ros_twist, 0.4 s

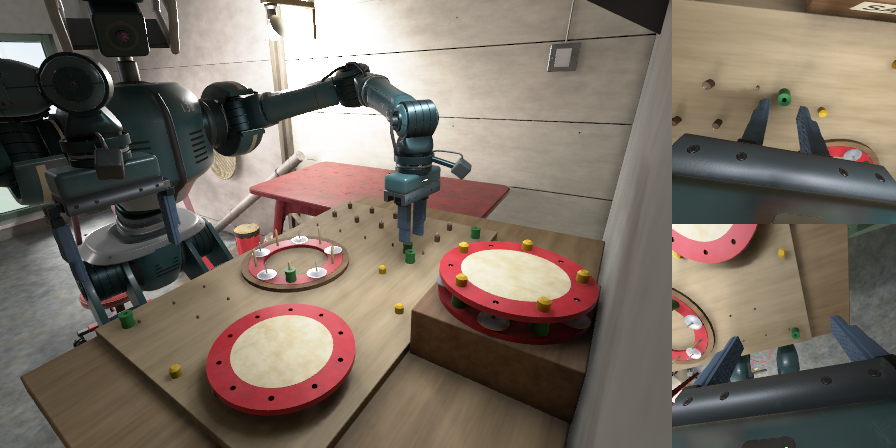R 375 -198 164, 0 0 -100, 0 -100 0, 110. L 561 222 78, 1 -1 -100, -10 -100 1, 34. Base. Camera 869 -348 376, -60 69 -40, 77 64 -5

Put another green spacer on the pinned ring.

right_twist: {linear: {x: 0.000, y: 0.000, z: 0.000}, angular: {x: 0.00, y: 0.00, z: 0.00}}
right_gripper: {position: 0.110}
left_twist: {linear: {x: 0.000, y: -0.001, z: -0.078}, angular: {x: 0.00, y: 0.00, z: 0.00}}
left_gripper: {position: 0.034}
cmd_vel: {linear: {x: 0.000, y: 0.000}, angular: {z: 0.000}}
